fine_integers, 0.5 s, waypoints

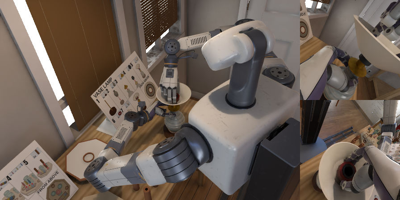R 449 -96 253, 1 -1 -100, -66 75 -1, 50, tips 15 14 124, 24 79 125, 6 79 125, -10 40 64, -21 39 58. L 453 -93 158, -60 -74 -31, -77 64 0, 36, tips 15 -20 124, 24 -69 126, 6 -73 126, -10 -43 56, -22 -42 51. Base. Camera -247 485 1066, 62 -40 -67, -61 -79 -9
44927,-9599,25329,-11101,29364,-200,4958,1489,1402,12443,2370,7861,12519,626,7858,12456,-963,4039,6357,-2133,3902,5774,45269,-9328,15750,8228,-17469,6018,3565,1459,-2026,12425,2412,-6924,12562,603,-7258,12570,-973,-4326,5589,-2209,-4186,5051,0,0,0

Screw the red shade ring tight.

44941,-9628,25194,3578,31205,-61,3383,1689,4002,11943,2279,6464,12323,626,6658,12255,-956,4038,5809,-2075,3982,5319,45251,-9350,15696,8274,-17449,5985,2074,1746,-4622,11724,2244,-5723,12241,526,-6038,12229,-982,-4345,5586,-2146,-4105,5098,0,3,1
